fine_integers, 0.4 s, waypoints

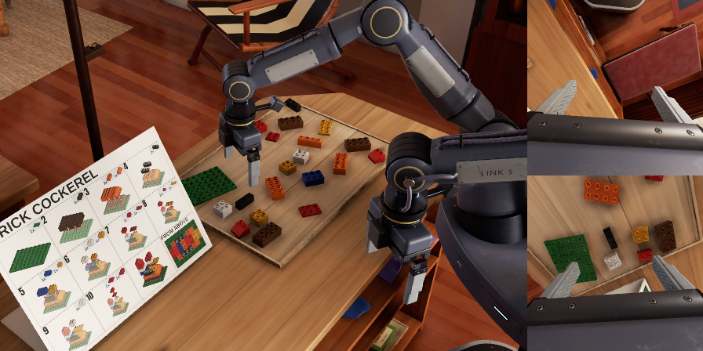R 517 -458 136, 0 1 -100, -12 99 1, 106. L 444 40 268, 0 0 -100, 0 100 0, 110. Base. Camera 929 653 1084, -30 -71 -64, -92 38 1
51675,-45813,13560,1913,-31315,-95,10600,44378,4038,26844,-1,-31405,-17,11000,0,0,0

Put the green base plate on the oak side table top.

57207,-56451,5470,3244,-31255,-46,10600,44368,4054,26849,0,-31407,-8,11000,2,-5,6
